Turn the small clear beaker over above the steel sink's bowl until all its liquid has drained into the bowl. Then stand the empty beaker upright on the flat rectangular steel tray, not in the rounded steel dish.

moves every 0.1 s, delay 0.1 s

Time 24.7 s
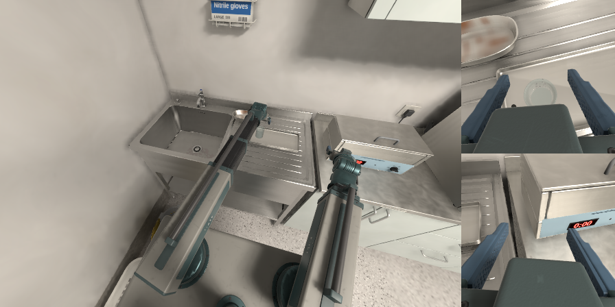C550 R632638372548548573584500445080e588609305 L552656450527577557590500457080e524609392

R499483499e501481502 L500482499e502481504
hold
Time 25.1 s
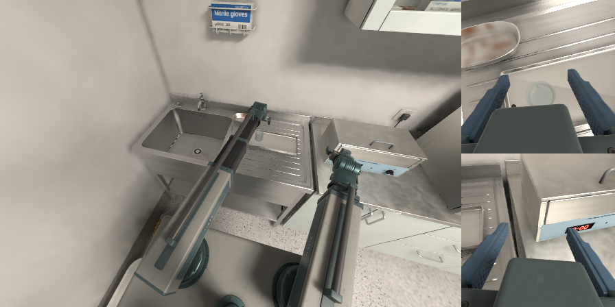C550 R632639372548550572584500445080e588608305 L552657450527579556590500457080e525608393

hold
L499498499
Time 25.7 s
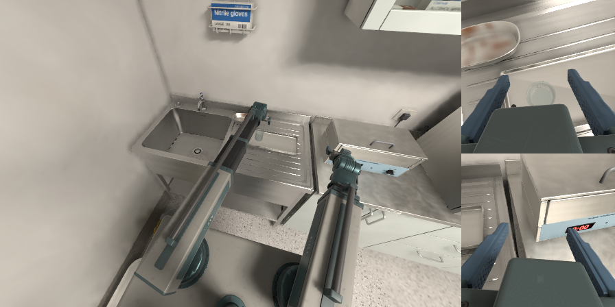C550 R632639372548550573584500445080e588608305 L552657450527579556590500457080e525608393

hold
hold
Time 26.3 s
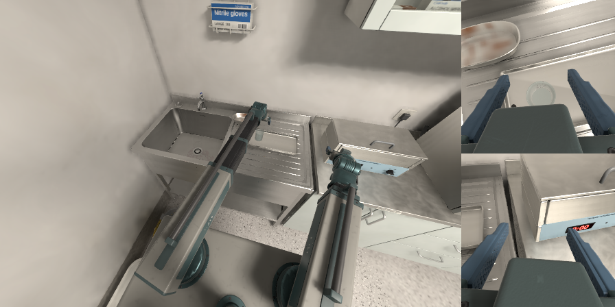C550 R632639372548550573584500445080e588608305 L552657450527579556590500457080e525608393

hold
hold
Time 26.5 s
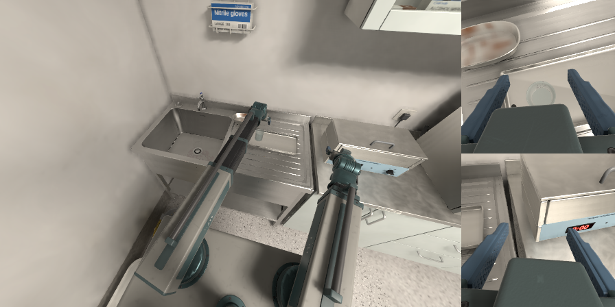C550 R632639372548550573584500445080e588608305 L552657450527579556590500457080e525608393

done
